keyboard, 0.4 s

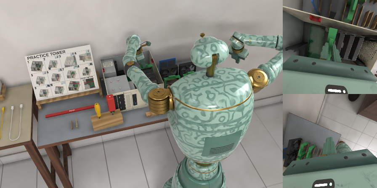R 518 1159 1414, 22 94 26, 75 1 -67, 0. L -57 1265 1548, 26 96 6, 23 0 -97, 11. Base. Camera 2238, -4 70 71, 100 6 0

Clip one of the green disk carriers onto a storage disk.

L> f20 x11
